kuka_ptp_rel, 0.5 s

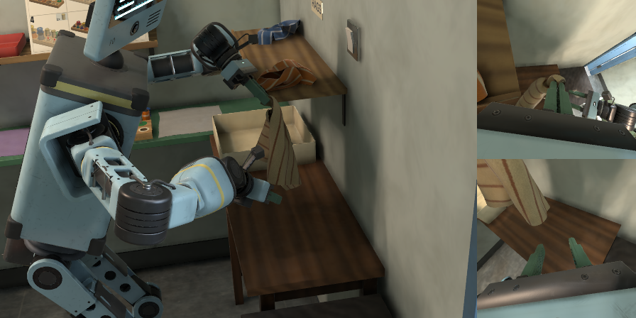R joints 127 75 -119 137 -128 31 36, 445 -207 186, 55 53 -65, 70 -71 1, 48. L joints 110 18 -62 117 -121 86 72, 477 -52 381, 57 -50 -65, -45 -85 27, 3. Torso joints 433. Base. Camera 252 -1578 994, 8 89 -45, 99 -13 -8

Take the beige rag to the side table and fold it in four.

R: PTP_REL {A1 -0.50, A2 0.98, A3 0.57, A4 0.80, A5 -1.12, A6 -1.67, A7 -0.13}
L: PTP_REL {A1 -1.90, A2 -2.82, A3 2.55, A4 -1.12, A5 -1.55, A6 4.93, A7 18.01}
L: GRIP(3.9)
